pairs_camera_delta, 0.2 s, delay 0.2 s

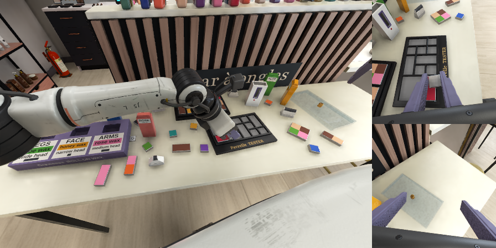R 618 -117 443, 43 20 88, 72 52 -47, 128. L 153 24 465, 57 36 73, 37 69 -63, 28. Base. Camera 433, 0 -67 -74

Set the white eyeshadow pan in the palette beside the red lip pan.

L: position x=+39 y=-9 z=+24 rotation rx=+0.5 ry=+5.0 rz=+5.7 grip=-4 | base forward=+0 left=+0 turn_left=+0.0
